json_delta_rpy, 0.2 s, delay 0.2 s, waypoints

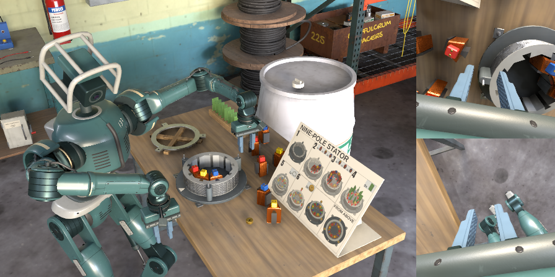R 442 -140 132, 1 0 -100, -52 -86 -1, 30. L 437 401 153, 1 -2 -100, -54 -84 1, 39. Base. Camera 1164 -901 1130, -49 70 -53, 84 55 -5

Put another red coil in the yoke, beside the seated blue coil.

{"right": {"position": {"x": -0.1, "y": 0.4, "z": 0.4}, "rotation": {"roll": 0.4, "pitch": 0.5, "yaw": -0.1}}, "left": {"position": {"x": 40.0, "y": 59.5, "z": -28.0}, "rotation": {"roll": 1.0, "pitch": -0.2, "yaw": -14.6}}, "base": {"forward": -0.6, "left": 0.3, "turn_left": 0.0}}
